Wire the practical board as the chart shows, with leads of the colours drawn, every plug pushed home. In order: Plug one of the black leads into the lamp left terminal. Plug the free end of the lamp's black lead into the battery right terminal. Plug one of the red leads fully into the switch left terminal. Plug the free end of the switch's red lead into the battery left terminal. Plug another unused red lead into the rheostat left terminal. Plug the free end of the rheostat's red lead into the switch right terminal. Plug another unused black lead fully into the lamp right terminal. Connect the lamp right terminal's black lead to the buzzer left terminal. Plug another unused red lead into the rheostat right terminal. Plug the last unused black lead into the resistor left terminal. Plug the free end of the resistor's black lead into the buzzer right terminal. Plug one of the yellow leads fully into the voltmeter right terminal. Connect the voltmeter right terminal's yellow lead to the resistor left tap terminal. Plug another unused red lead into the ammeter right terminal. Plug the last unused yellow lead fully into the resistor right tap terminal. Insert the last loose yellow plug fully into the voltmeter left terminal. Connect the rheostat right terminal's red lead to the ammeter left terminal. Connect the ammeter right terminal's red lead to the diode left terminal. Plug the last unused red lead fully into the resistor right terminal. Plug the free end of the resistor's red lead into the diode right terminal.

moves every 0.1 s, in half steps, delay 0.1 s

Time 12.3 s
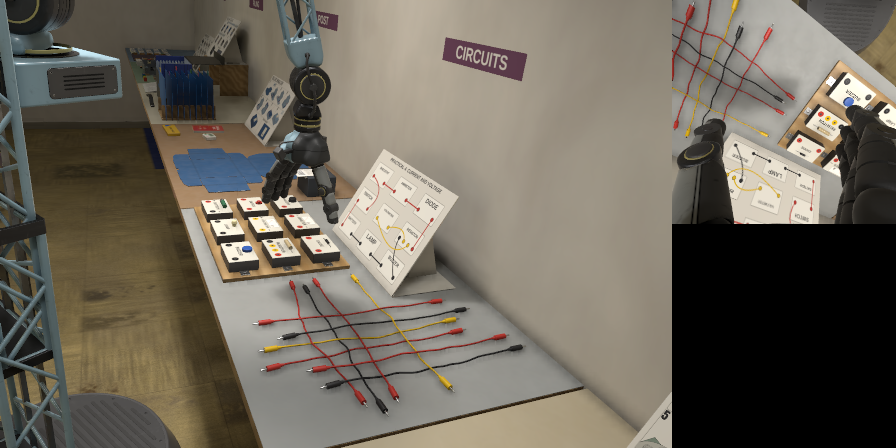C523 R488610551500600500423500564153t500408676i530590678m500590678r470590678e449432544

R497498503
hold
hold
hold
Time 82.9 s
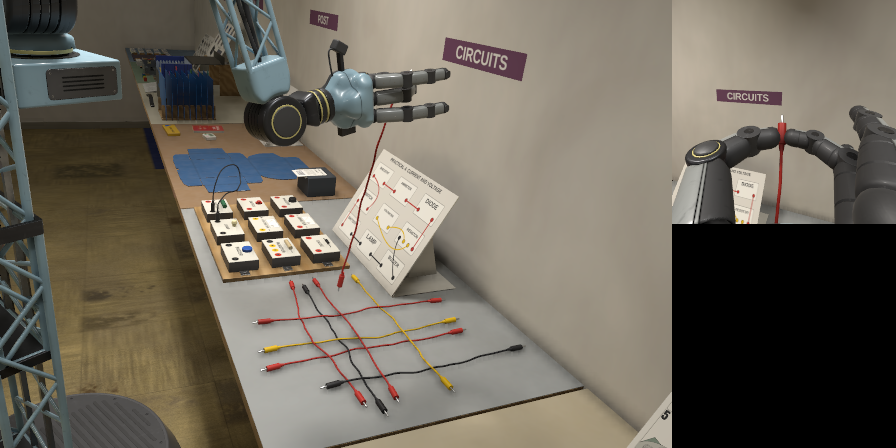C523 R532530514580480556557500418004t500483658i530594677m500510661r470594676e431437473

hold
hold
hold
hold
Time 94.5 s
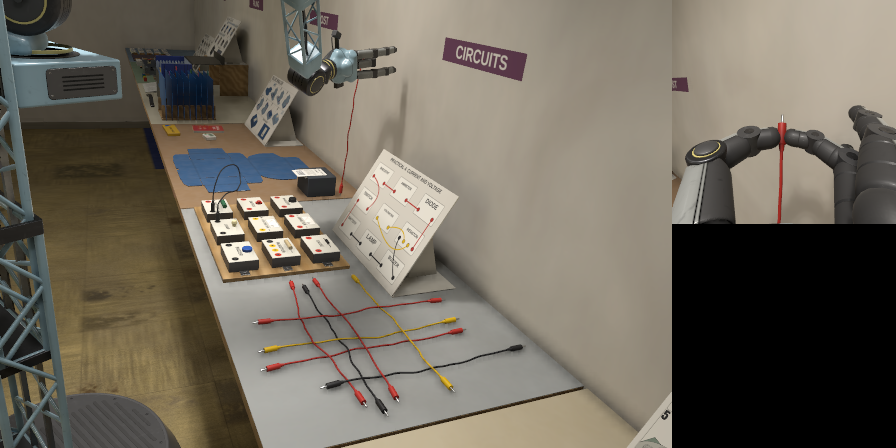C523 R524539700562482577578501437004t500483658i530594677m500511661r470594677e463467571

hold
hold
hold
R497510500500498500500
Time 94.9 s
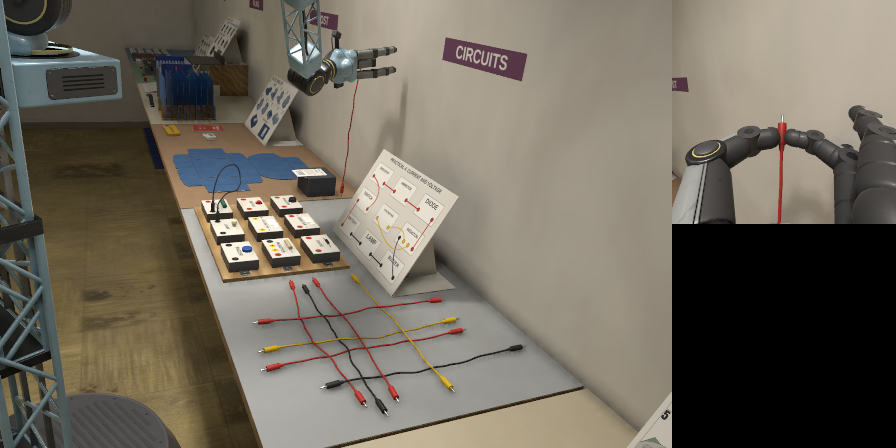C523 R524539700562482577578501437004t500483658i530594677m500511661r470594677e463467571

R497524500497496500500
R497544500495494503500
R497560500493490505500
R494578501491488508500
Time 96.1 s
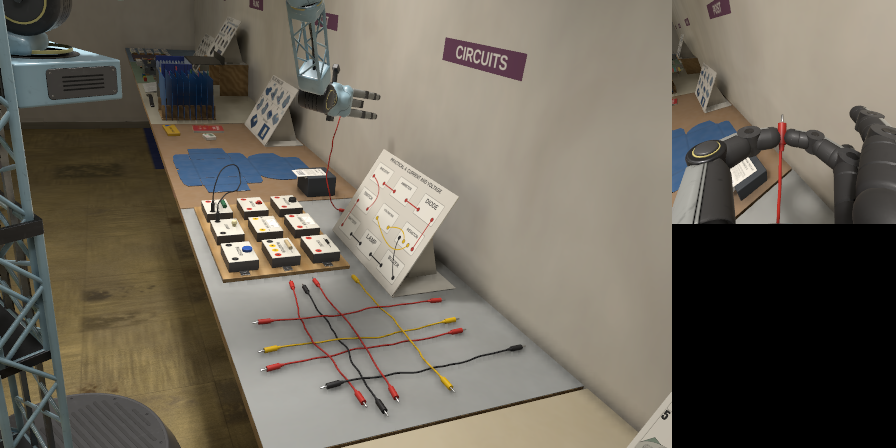C523 R509579699527528592596500472004t500483658i530595676m500511661r470594676e464468569

R455546494460470508500e480470527
R459542497462472505500e466462557
R457540498463474503500e455460577
R457542498463476501500
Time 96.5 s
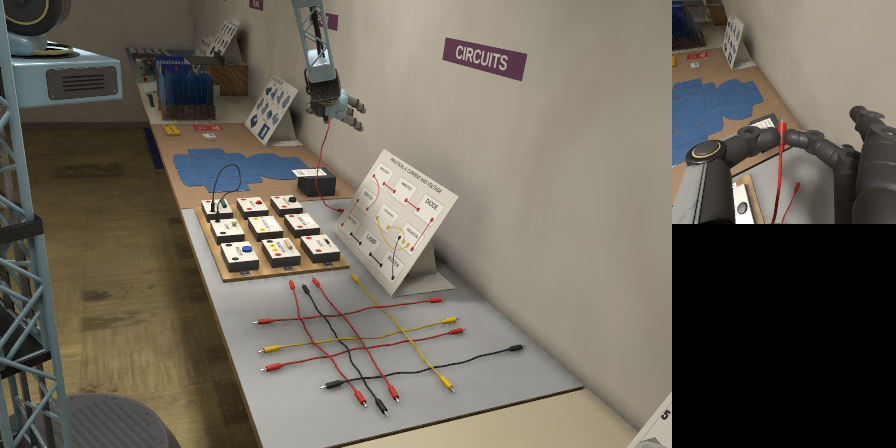C523 R499590698507554584600500492004t500483658i530595676m500510661r470594676e458462579

R459542497462476499500
R457542498462474499500
R452540499460474495500e430482603
R444544495457474493500e430490598
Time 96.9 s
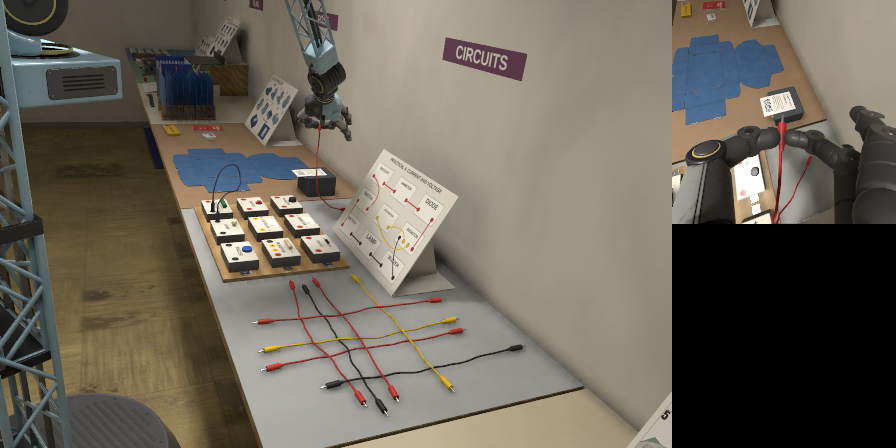C523 R490599697493573568599500510004t500483658i530595676m500510661r470594676e447458598

R444544490455474492500e425494597
R442544488452476489500e416498602
R439542489452476486500e406502604
R433542486452476483500e400508602
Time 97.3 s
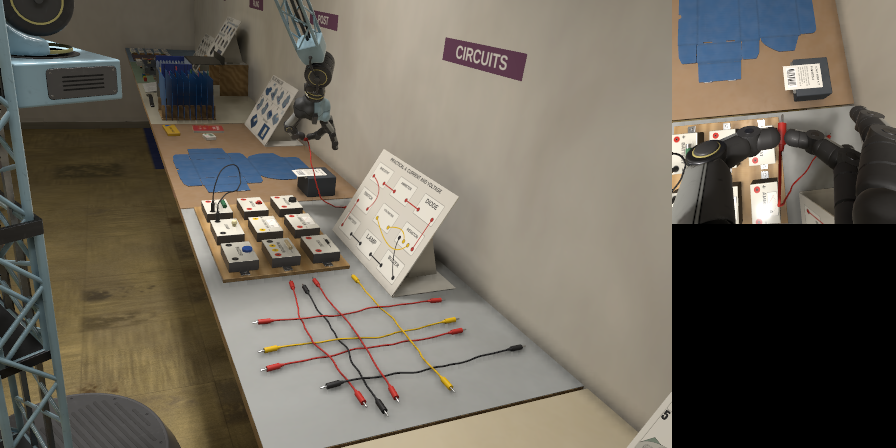C523 R478609694489591540596500528004t500483658i530595676m500510661r470594676e432458617

R433542484451476481500e396516598
R433542484451476478500e391526597
R433544484449476476500e387534593
R430546484451476475500e385544589
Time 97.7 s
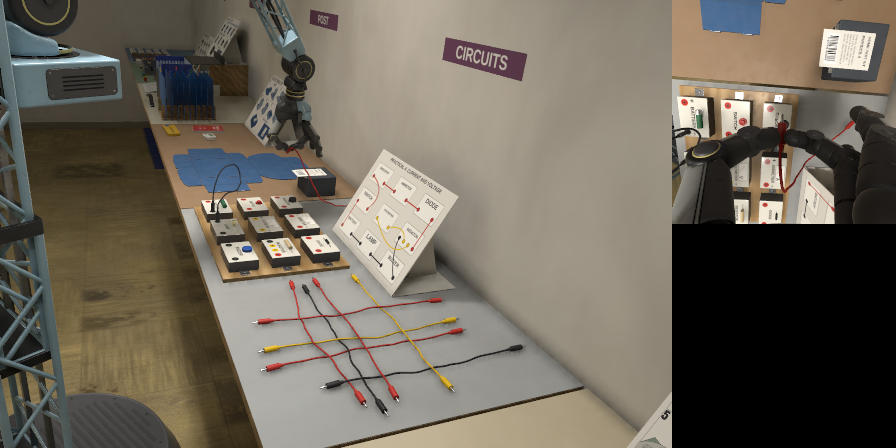C523 R465619690498600507590499544004t500483658i530595676m500510661r470594676e412463635

R427548481452474471500e379552584
R424552479451472468500e377562577
R421554476454468465500e372568571
R419558475458464463500e370576564
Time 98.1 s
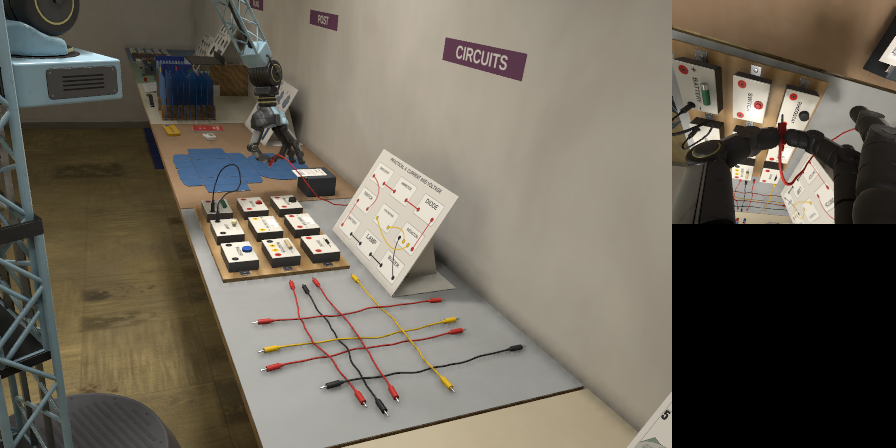C523 R451629685519595475580499560004t500483658i530595676m500510661r470594676e389474650

R421560473461460463500e374578552
R427560476467458465500e384576539
R441556480476464470500e395574530
R456550482483474476500
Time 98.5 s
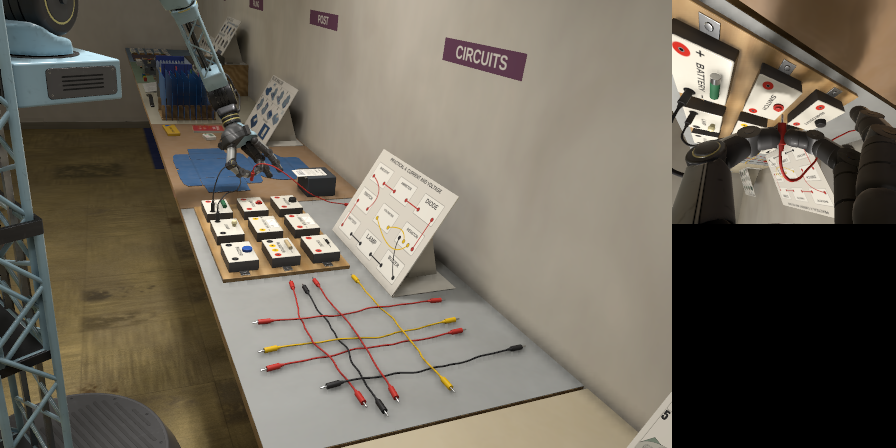C523 R437641681550579463560499580004t500483658i530595676m500510661r470594676e366489659

R472538487491484485500
R488524493495492493500m500476483
R497512497t500513492i500498501m500481488r500498501
Rt500509494i500495502m500486492r500495502
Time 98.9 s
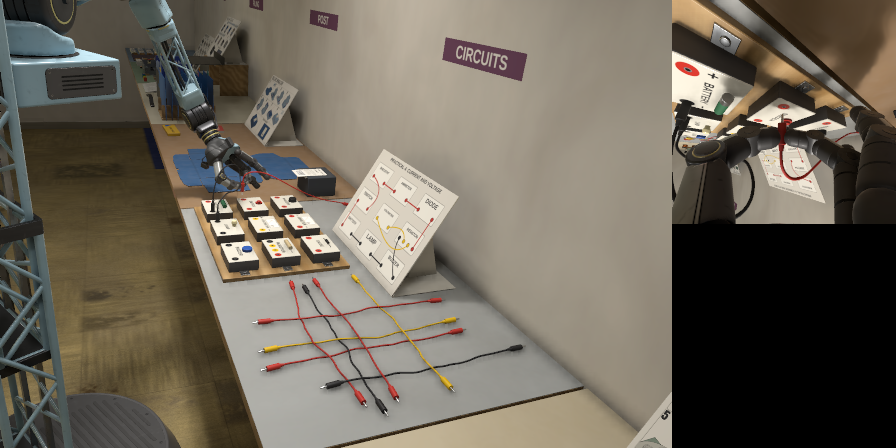C523 R432648679560571464552499586004t500483658i530595676m500510661r470594676e357497661

R498502499t500508494i500497501m500488493r500497501
Rt500508495i500500501r500500501
Ri500502499r500502499
hold
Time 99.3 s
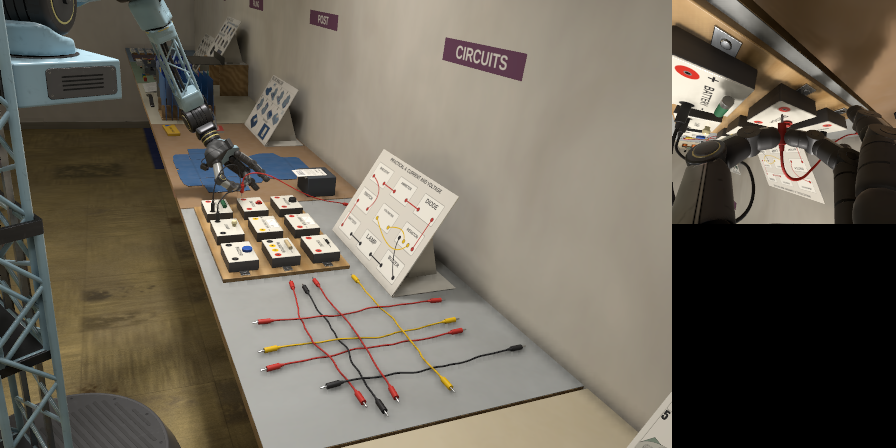C523 R432648679560571464552500586004t500483658i530593677m500510661r470592677e357497661

hold
hold
hold
hold
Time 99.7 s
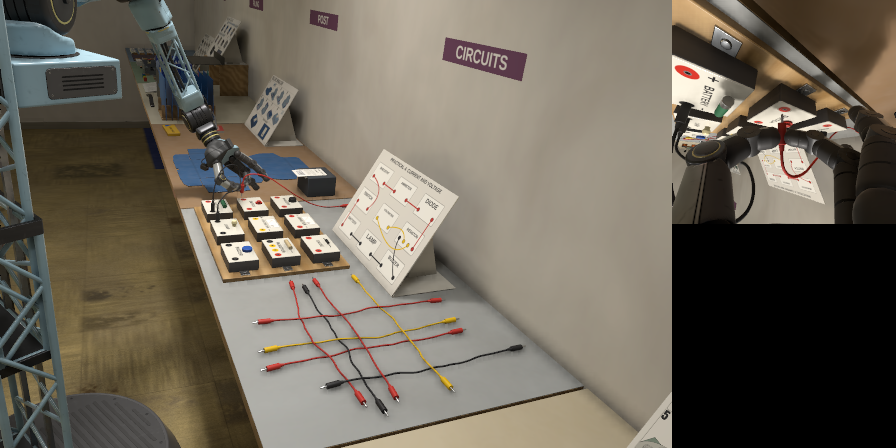C523 R432648679560571464552500586004t500483658i530593676m500510661r470593676e357497661

hold
Ri500501500r500501500
R501502498500500497500
R504506501497500487500
R504510501497500485500
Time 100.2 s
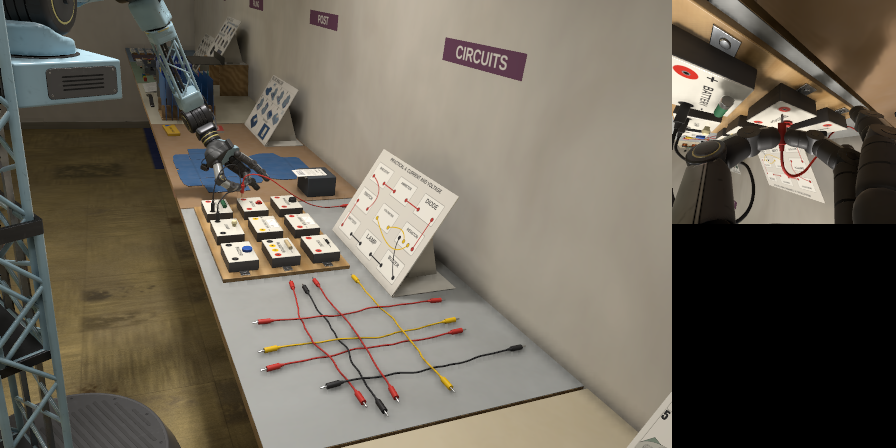C523 R433649678562569463552498585004t500483658i530594676m500510661r470594676e355500661

R502510501498500490500t500509494m500487492
R503508500
R503502500t500508495m500488493
R500500500
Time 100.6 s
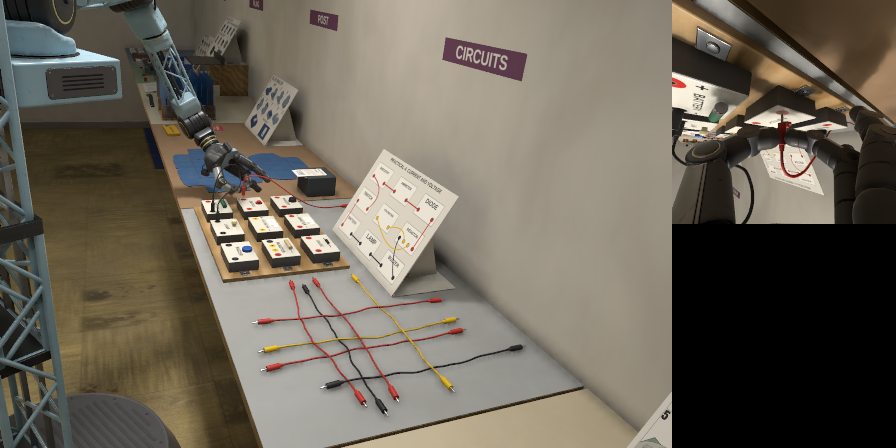C523 R433650679565566462552497585004t500483658i530594676m500510661r470594676e353504661

hold
hold
hold
R500506500
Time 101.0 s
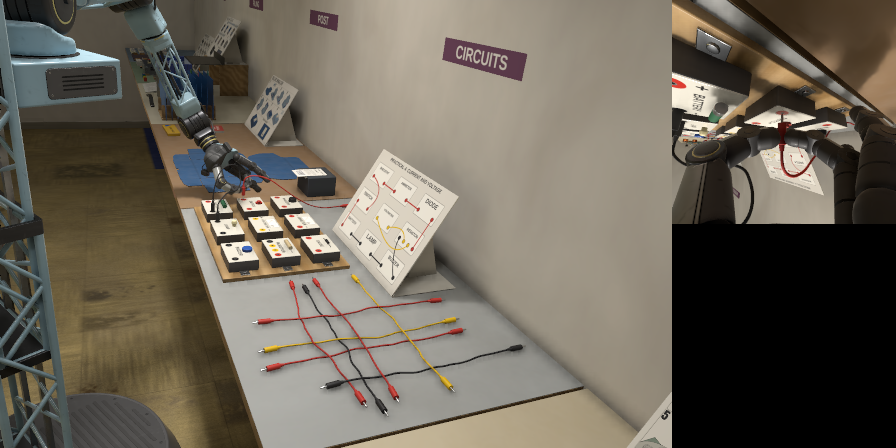C523 R433650679565566463552497585004t500483658i530594676m500510661r470594676e353504661

R500512500
R501514498
R501510498t500509494m500487492
Rt500510493m500484490
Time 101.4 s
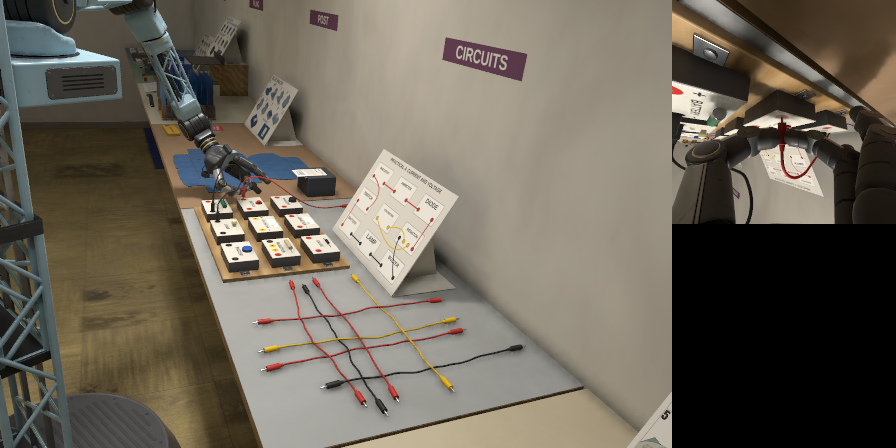C523 R433652679565566463552497585004t500483658i530594676m500511661r470594676e353506662

Rt500512492m500482488
Rt500514491m500479486
Rt500515490m500477484
R500502500t500516489m500475482
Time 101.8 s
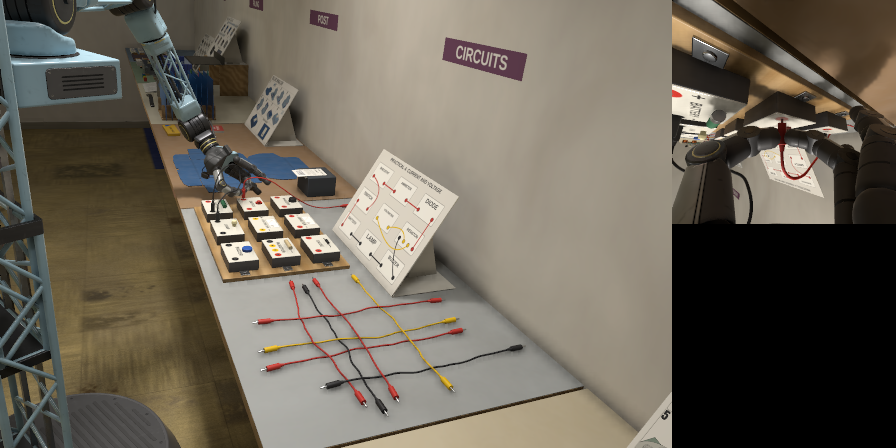C523 R433653679565566463552497585004t500483658i530594676m500511661r470594676e353506662

R500504500
R500506500
R501510498
R501516498
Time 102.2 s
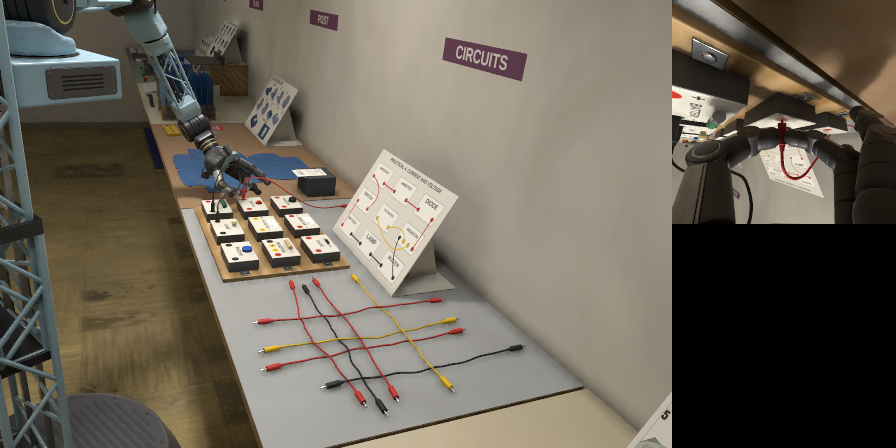C523 R433653679565566462552497585004t500483658i530594676m500511661r470594676e353507662

R501518498
R501520498
R501516498
R501514498
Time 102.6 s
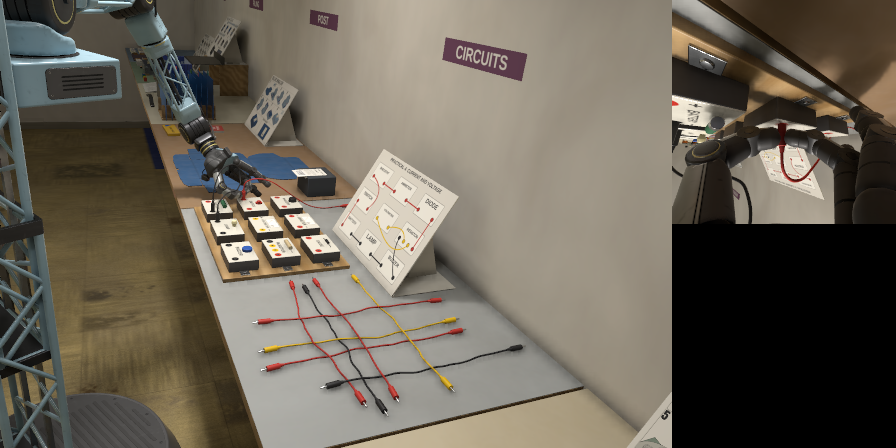C523 R433655679565566462552497585004t500483658i530594676m500511661r470594676e353508662

hold
hold
hold
hold
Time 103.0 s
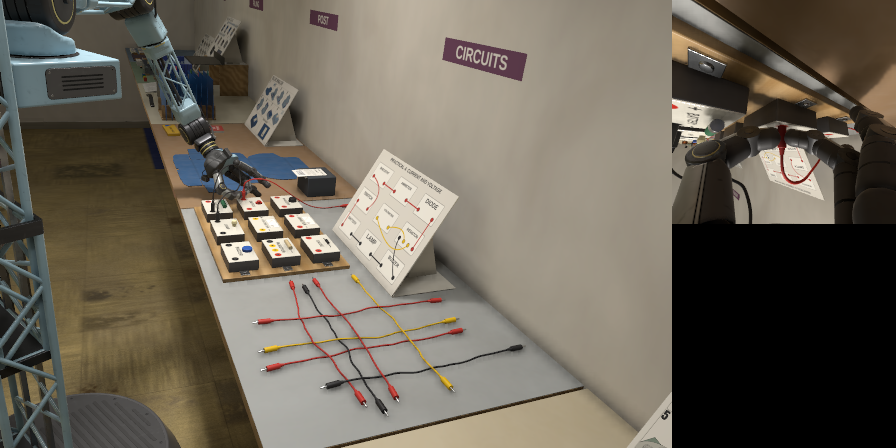C523 R433655679565566463552497585004t500483658i530594676m500511661r470594676e353509662

Rt500513492m500480487
Rt500504498m500493497
Rt500499500m500500501
Rm500501500
Rt500499500
Rt500498500m500502500
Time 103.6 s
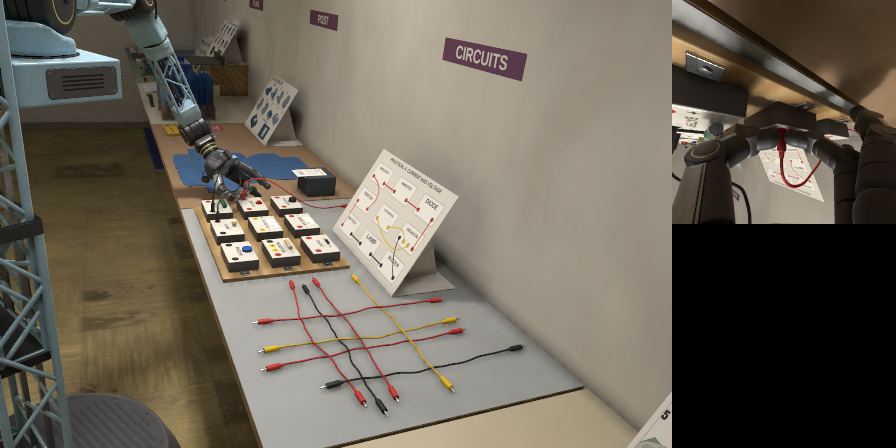C523 R433656679565566463552497585006t500483657i530594676m500511661r470594676e353509662

R501500498t500496500m500504500
Rt500494500m500504500
Rt500494501
Rt500495501
hold
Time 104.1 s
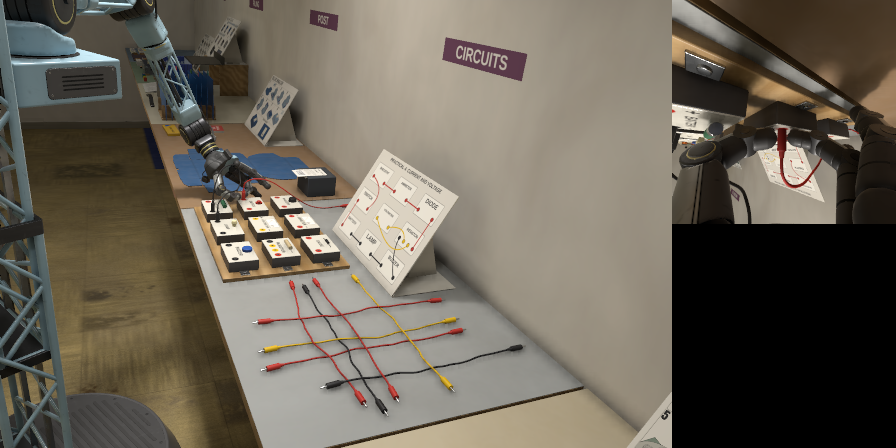C523 R433656678565566463552497585015t500477657i530594676m500515661r470594676e353509662

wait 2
Rt500499501
Rt500500501
hold
R500498500
R501478498t500501501
R505460497t500501500i500504498m500501500r500504498
R508458496t500503499i500515492m500502499r500516492
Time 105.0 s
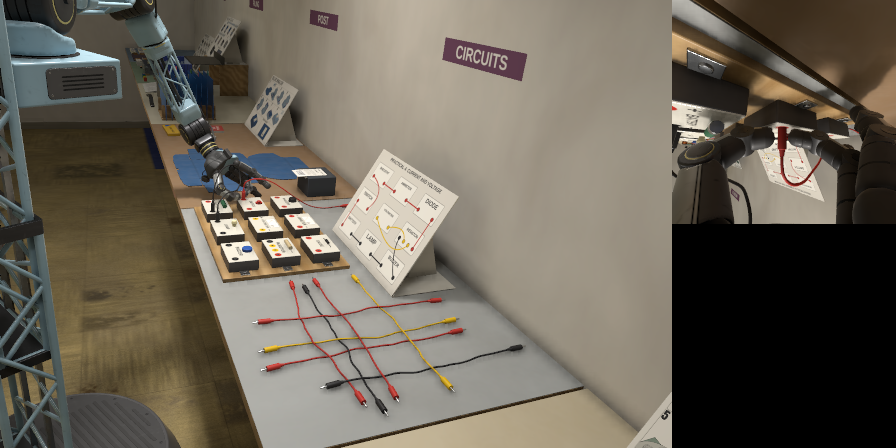C523 R433653678565566463552497586016t500477658i530594676m500515661r470594676e353505662

R509472495t500504499i500520489r500520489
R505486497i500520488r500519488
Ri500516489r500515489
Ri500510492r500511491
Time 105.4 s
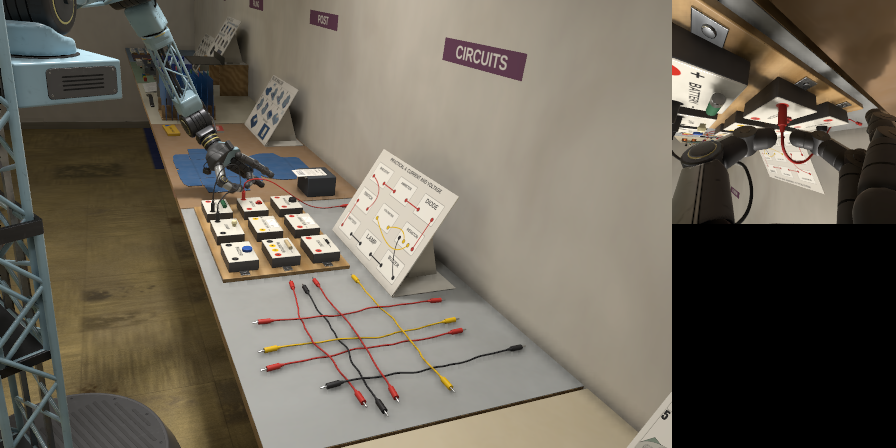C523 R435648677565566463552497586014t500480658i530616664m500517660r470615665e353501661

Rt500501500i500506495r500507494
Ri500503497m500498500r500504497
Rt500505500m500495500
R501500498
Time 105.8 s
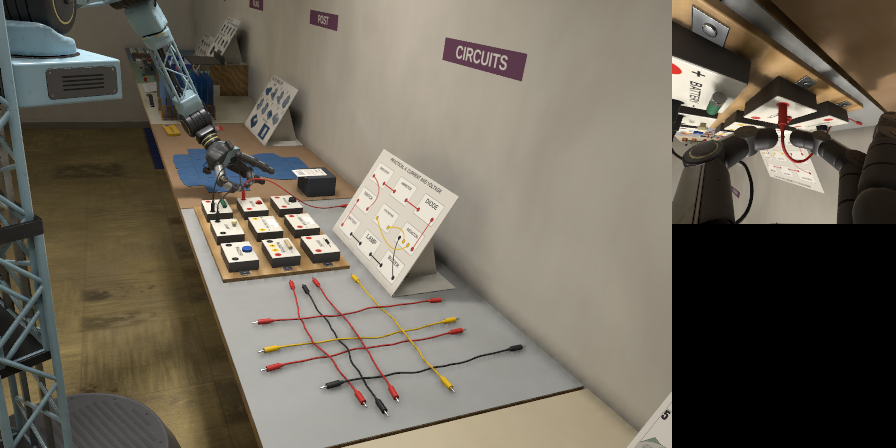C523 R435648677565566463552497585013t500481658i530622659m500516660r470625657e353502661

Rm500495500
Rt500504500m500495500
Rm500495500
Rt500504500m500495500
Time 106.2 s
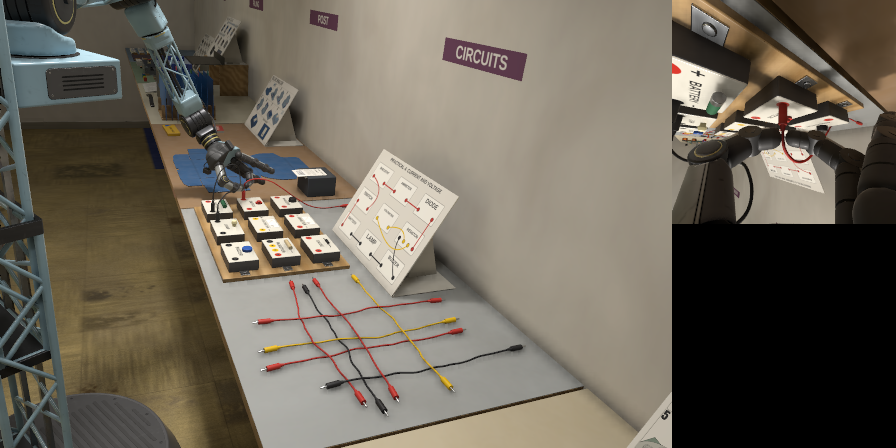C523 R435648677565566463552497585002t500486658i530622660m500511660r470625657e353502661

Rt500504500m500494500
Rt500505499m500494499
Rt500503497m500494496
Rt500510493i500499500m500484489r500497503
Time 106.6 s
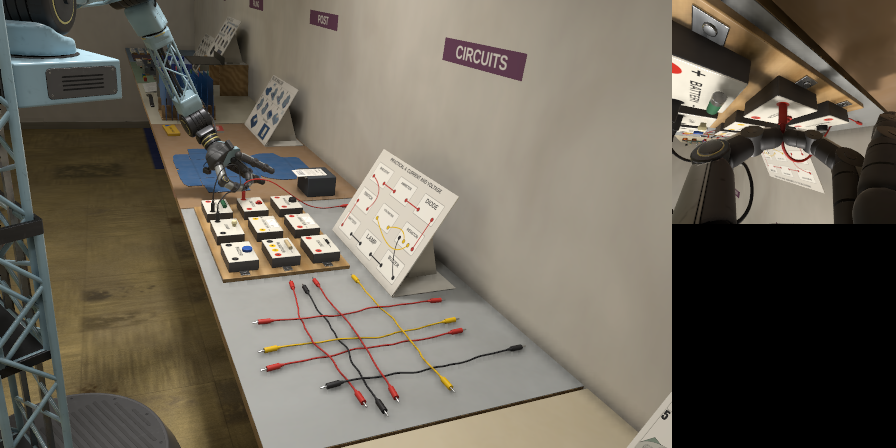C523 R435648677565566463552497585000t500487659i530622660m500509662r470625657e353502661

Rt500515490i500496504m500476483r500492506
Rt500512493i500492506m500482488r500492507
Ri500493505m500483489r500492506
Rt500508496i500492506m500488493r500492506
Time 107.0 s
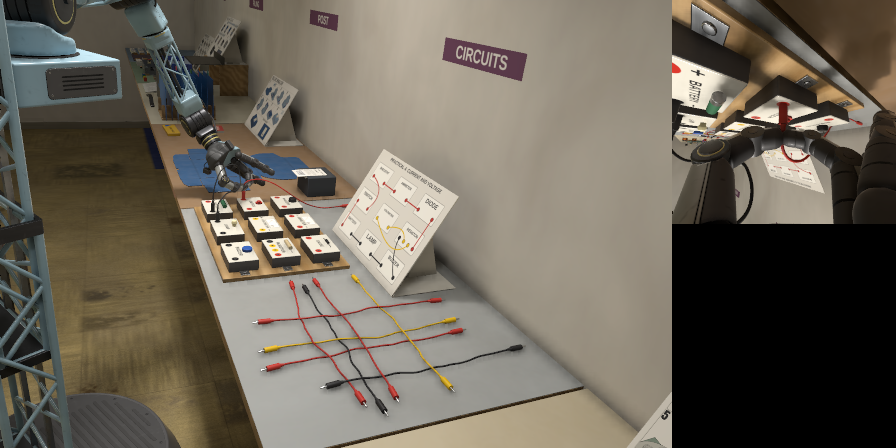C523 R435648677565566463552497585000t500488658i530614665m500507660r470618663e353502661

R499506502i500492505r500492506
R497512503i500493504r500492505
R499520502t500509495i500497502m500487492r500492505
R499526502i500496502m500485491r500496503
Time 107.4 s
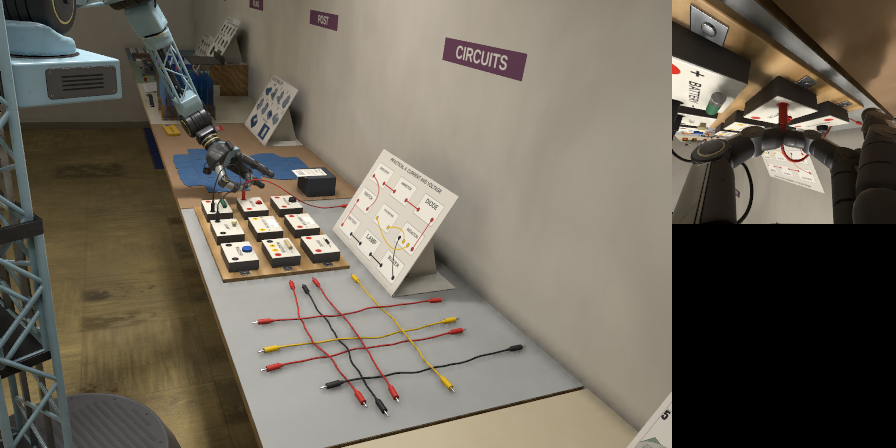C523 R435648677565566462552497585000t500488658i530605672m500507660r470608670e353503661

R499528502r500496502
R497530500t500507497i500500499m500489495r500500499
R497530500t500505498i500502498m500493497r500505496
Rt500504500i500507496m500495499r500506496
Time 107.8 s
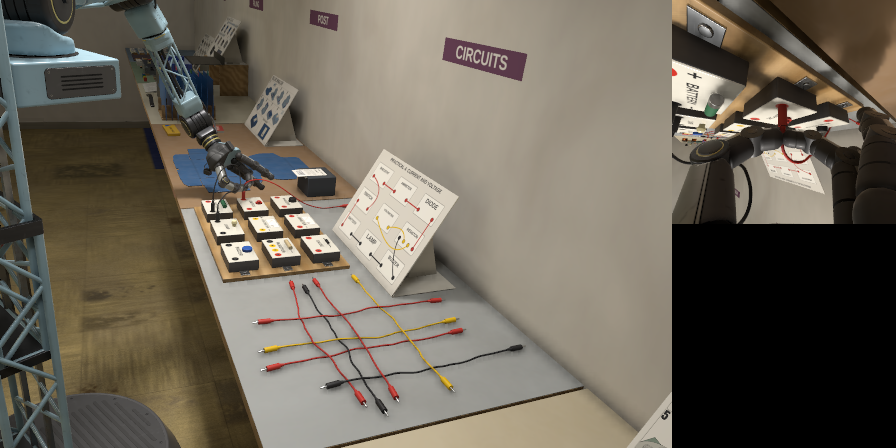C523 R435649677565566463552497585000t500488657i530603672m500507658r470604672e354503661

Ri500509495r500507495
Rt500504500i500509494r500506496
Ri500506496m500493499r500506496
hold
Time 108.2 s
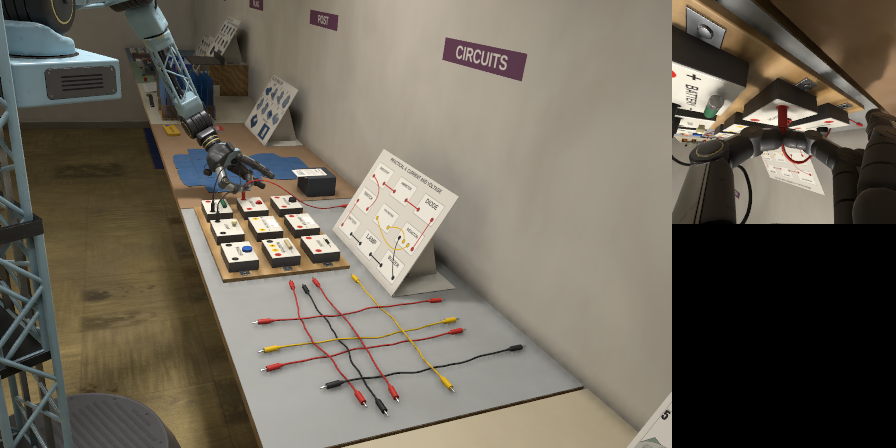C523 R435649677565566463552497585000t500487656i530612667m500508658r470612666e354503661

R496524502m500494499
R496516502t500492508i500503498m500509509r500504497
R496510502t500470517i500507494m500536518r500508494
R497510500t500455518i500509493m500549518r500509492
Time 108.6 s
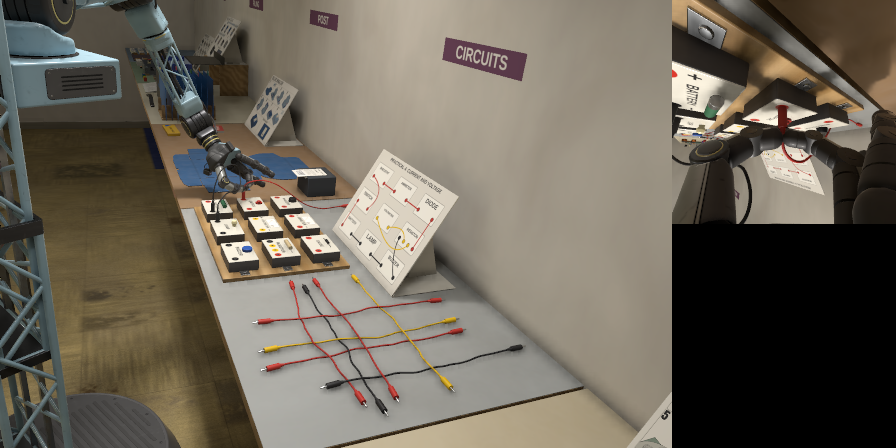C523 R435649678565566463552497586011t500484660i530618663m500518668r470618662e353503661

Rt500453517m500539509
R504506495500500497500t500466506m500523503
Rt500485501
hold
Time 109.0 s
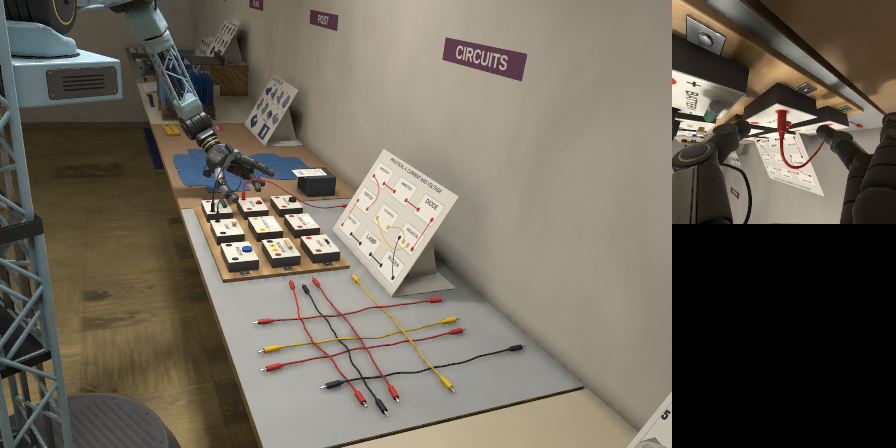C523 R435651677566566463552497586099t500436677i530624657m500559678r470624657e353504662

R499498502m500502500
R497492503r500500501
R491484505
R482476509r500500501
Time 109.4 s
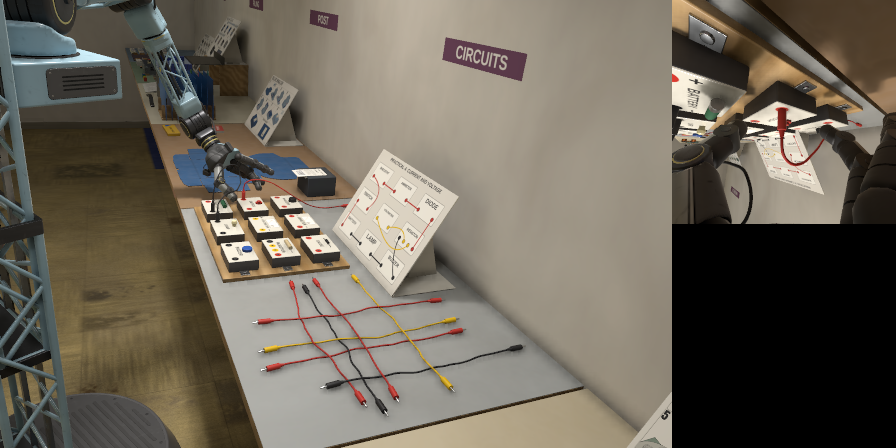C523 R434649678566566463552497586100t500437676i530624657m500560678r470625656e352503661

R477468512
R473462514500500503500e495458496
R471460510502502507500r500501499e502446494
R476460501503502513500r500502498e516438493
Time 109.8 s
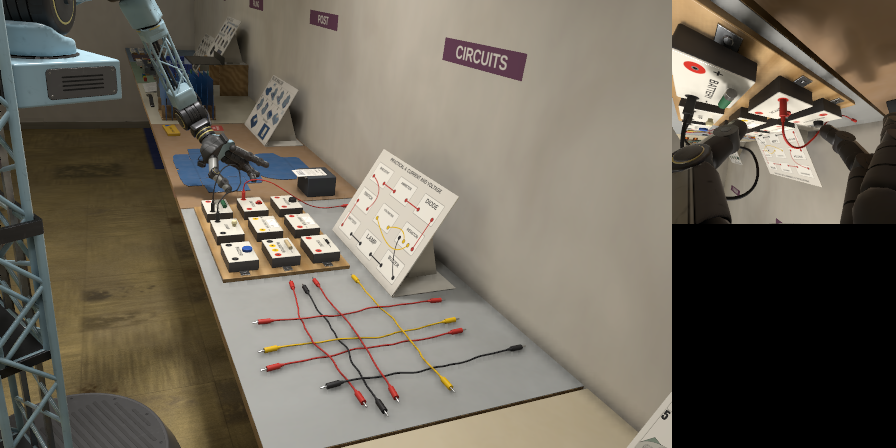C523 R428641681564567464552497586100t500437676i530624657m500560678r470623659e350494661

R479466491506502521500e536424488
R487472479510504529500
R493476471510504535500
R495478465511504540500
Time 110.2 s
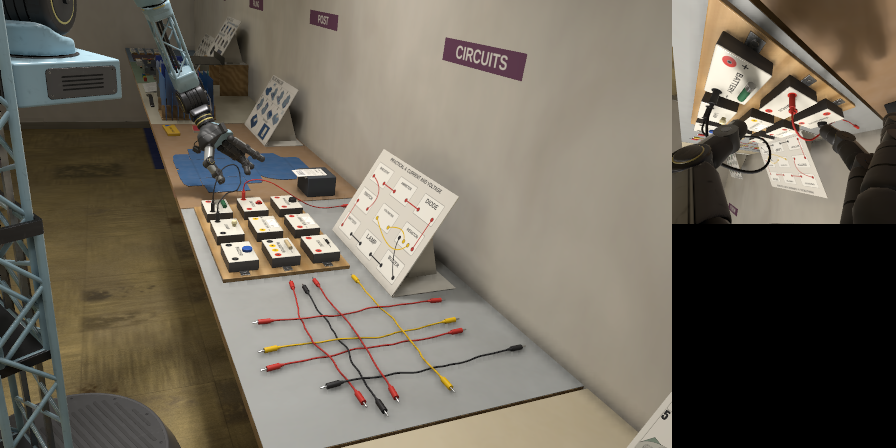C523 R424635677550580467553502585100t500437676i530624657m500560678r470623659e361477657

R495480465512506541500r500503497
R495478465512506541500e623424448
R495480465512506541500e615436445
R494480464512506541500e614444441
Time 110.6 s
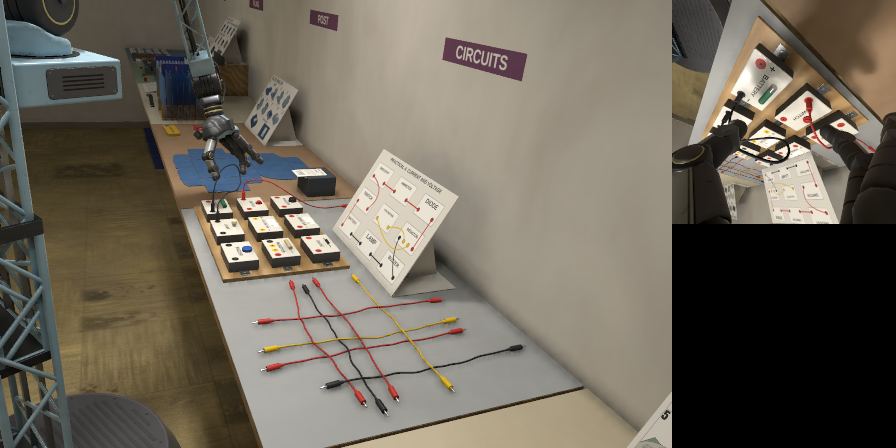C523 R422631670525593474553509584100t500437676i530624657m500560678r470622659e383461648

R497476463511504540500e615452436
R497466466510504535500
R496454471510504529500
R496438473506504521500
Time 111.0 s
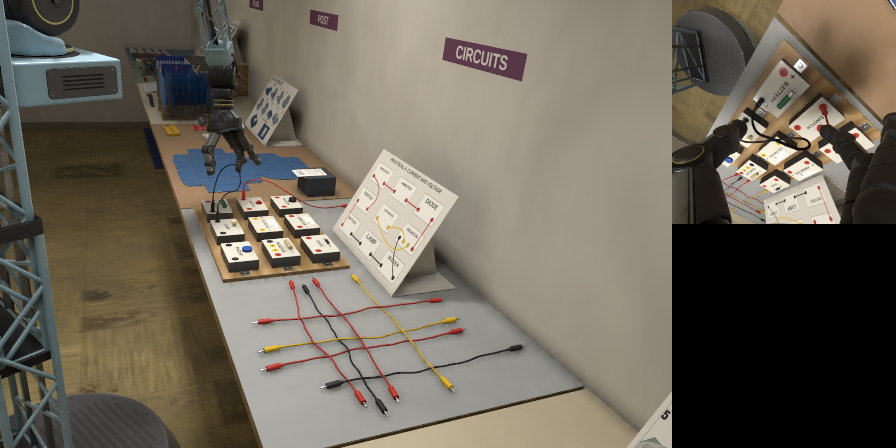C523 R421625663502598481552515584100t500437676i530624657m500560678r470622659e403451634

R496426476503502513500
R494416479
R492412481
R496418483
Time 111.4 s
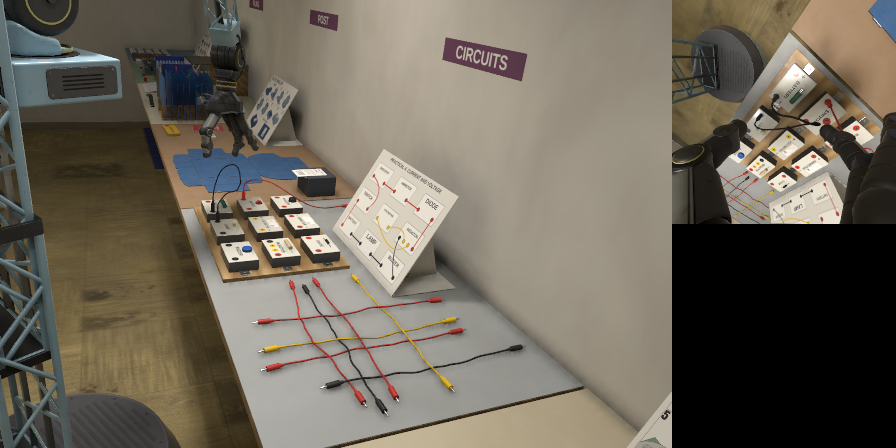C523 R419607659497599483552516584100t500437676i530624657m500560678r470622659e405436622

R497434485
R499454492
R498472493
R500488497
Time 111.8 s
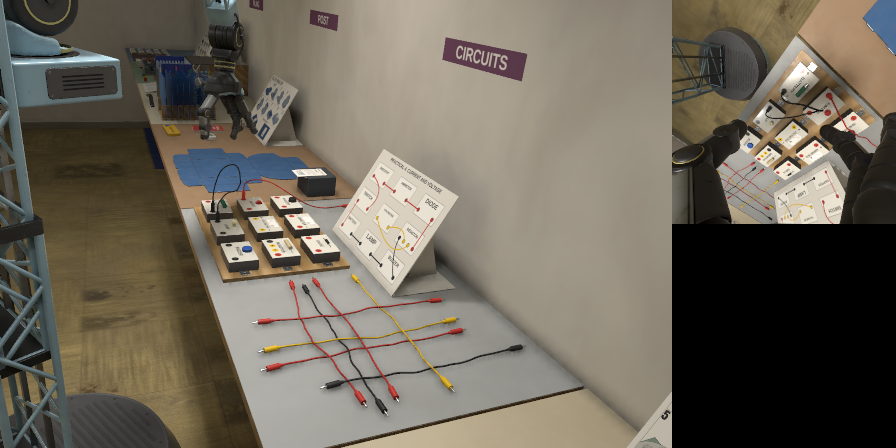C523 R419597656497598483552516584100t500437676i530624657m500560678r470622659e403428616

R500496500499500502500
hold
hold
R510506503503506500500t500502500m500498500r500502498
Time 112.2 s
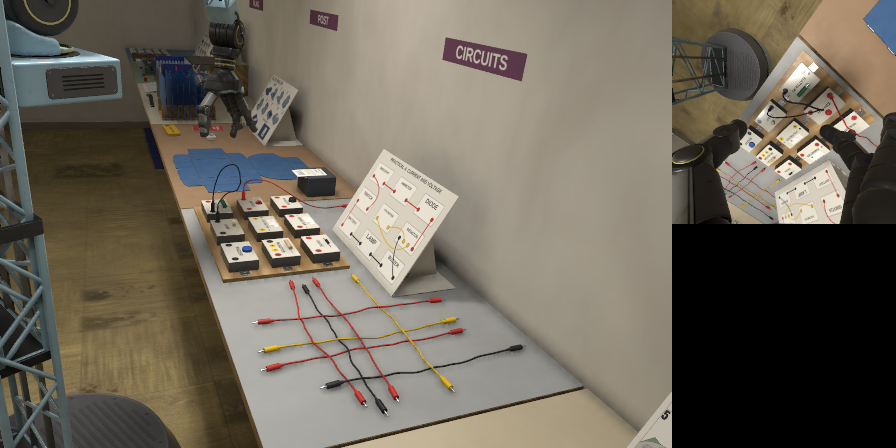C523 R419596656496598482552517584100t500437676i530624657m500560678r470622659e403427616

R522512508507514498500t500506500m500495500
R537522515514526496500t500509500m500491500
R549532522518536494500t500511500m500489500r500503497
R564540529522546492500m500489497
